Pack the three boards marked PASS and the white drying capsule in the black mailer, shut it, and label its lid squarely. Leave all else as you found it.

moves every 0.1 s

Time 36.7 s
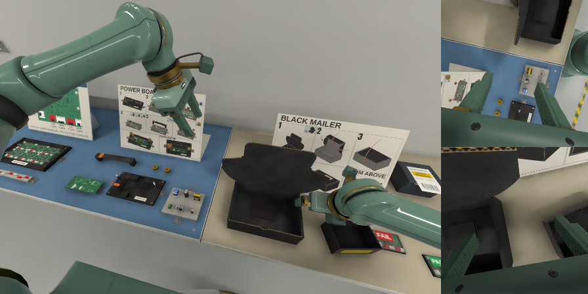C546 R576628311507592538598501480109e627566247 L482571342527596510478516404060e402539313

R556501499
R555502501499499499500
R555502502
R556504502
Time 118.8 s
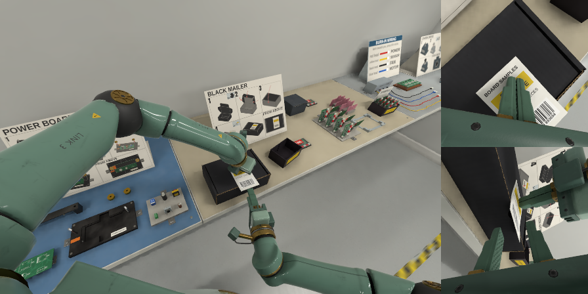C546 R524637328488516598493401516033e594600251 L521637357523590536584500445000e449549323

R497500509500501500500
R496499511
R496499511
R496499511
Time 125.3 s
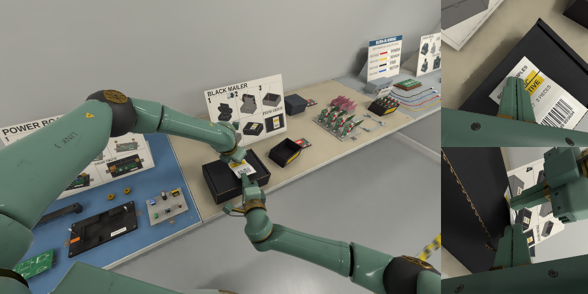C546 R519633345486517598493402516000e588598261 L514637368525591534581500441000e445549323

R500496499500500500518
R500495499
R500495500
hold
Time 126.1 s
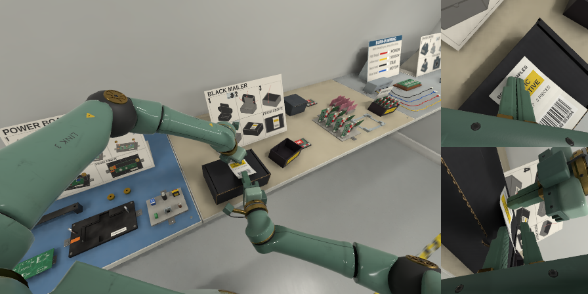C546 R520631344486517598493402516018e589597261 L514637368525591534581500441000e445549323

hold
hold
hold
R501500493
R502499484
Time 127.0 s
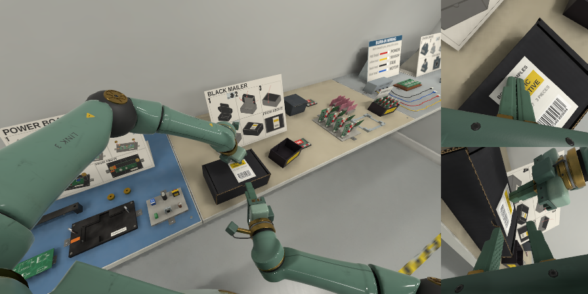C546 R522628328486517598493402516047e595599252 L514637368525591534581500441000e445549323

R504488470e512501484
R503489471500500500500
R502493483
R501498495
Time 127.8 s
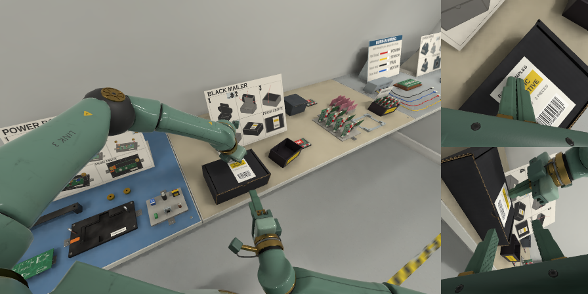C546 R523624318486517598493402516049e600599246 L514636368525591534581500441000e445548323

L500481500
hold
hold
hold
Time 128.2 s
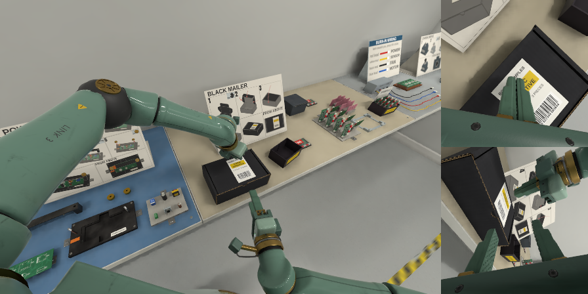C546 R523624318486517598493402516049e600599246 L514631368525591534581500441000e444544324

L507503483
L512506469
L510509476
L504512492
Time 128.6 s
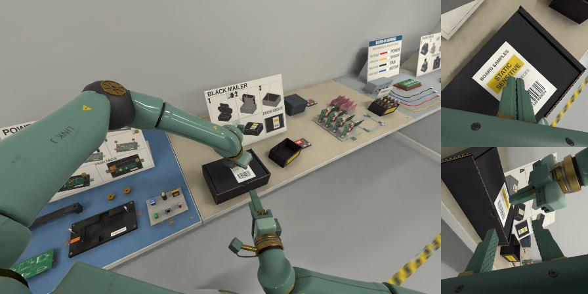C546 R523624318486517598493402516049e599599246 L518634359525591534581500441000e446544324

L500513500
L499511500
hold
L500500499
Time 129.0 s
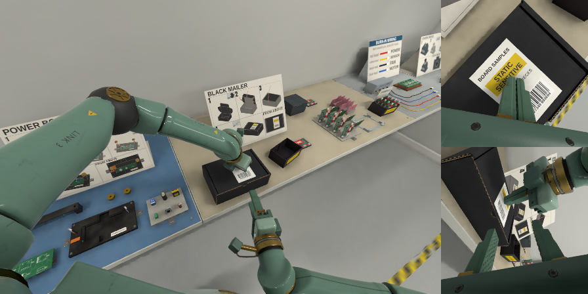C546 R523624318486517598493402516049e600599246 L518637360525591534581500441000e447547323

L500489499
L501479496
L507483482
L512497468
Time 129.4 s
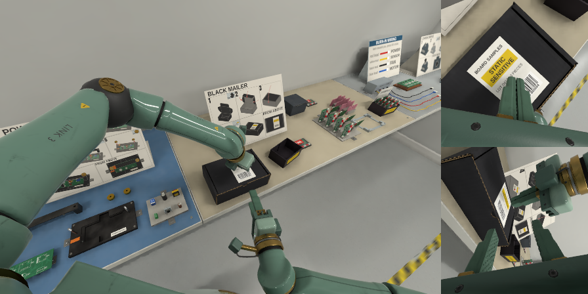C546 R523624318486517598493402516049e600599246 L519632356525591534581500441000e446543323

L510508476e511502499
L504515492
L501514499
L499510500
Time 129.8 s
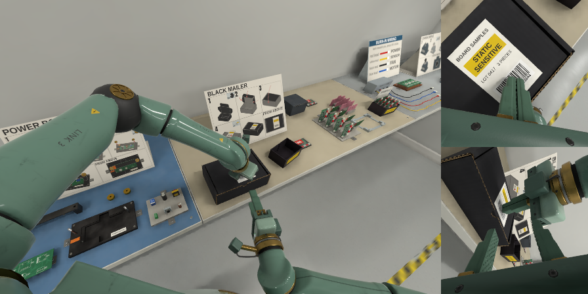C546 R523624318486517598493402516049e600599246 L522637350525591534581500441000e449546323

L499505499
hold
L500501500
hold
L500499500
L500487500
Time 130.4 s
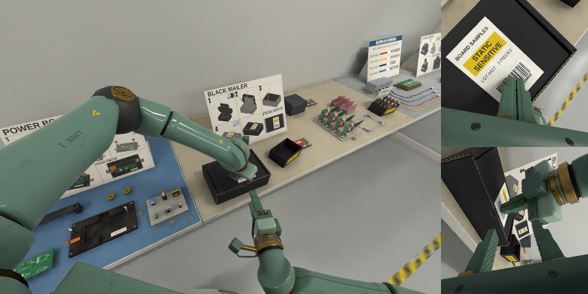C546 R523624318486517598493402516049e600599246 L522638350525591534581500441000e449547323

L499472498500500500523
L493462488501499501500
L485460477501498501530
L477463469500499502500e481464499
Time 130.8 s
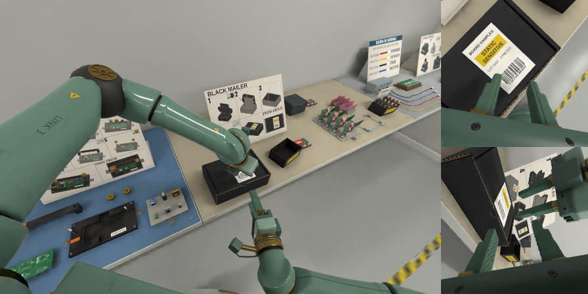C546 R523624318486517598493402516049e600599246 L519623345524590535581501442050e444536324

L473467464
L473474462
L477482463499501499500
L487490477
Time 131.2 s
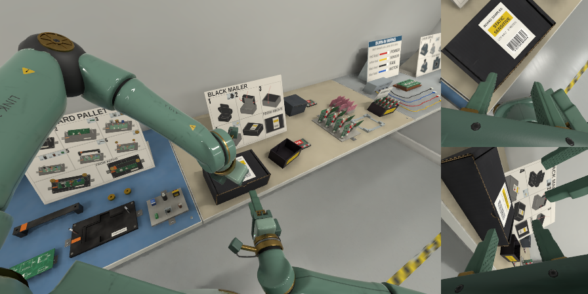C546 R523625318486517598493402516049e599599246 L508612330525590535581501441050e434525323

L495497492499501500500
hold
hold
hold
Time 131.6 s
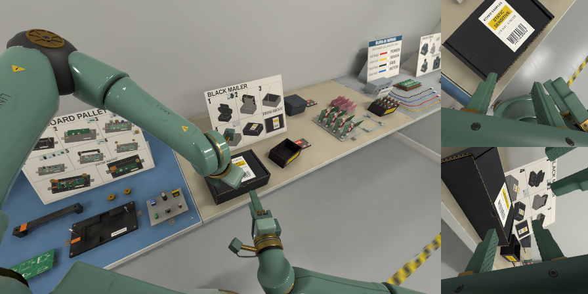C546 R523625318486517598493402516049e599599246 L507611328525591534580500440050e432525322

hold
hold
hold
hold
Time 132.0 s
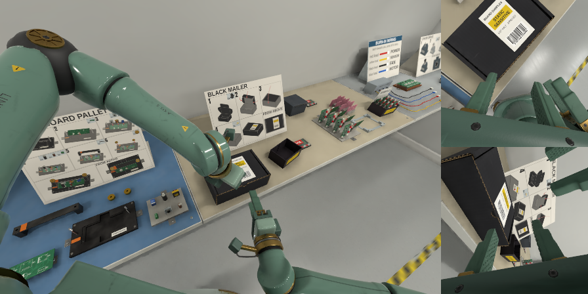C546 R523625318486517598493402516049e599599246 L507611328525591534580500440050e432525322

hold
hold
hold
hold
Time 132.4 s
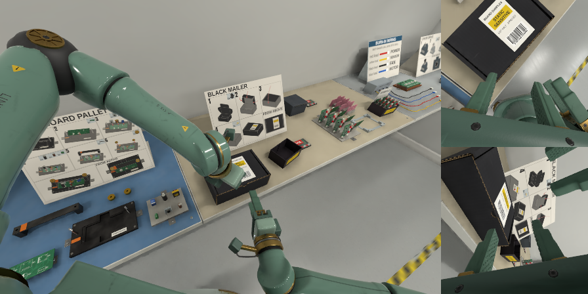C546 R523625318486517598493402516049e599599246 L507611328525591534580500440050e433525322

done
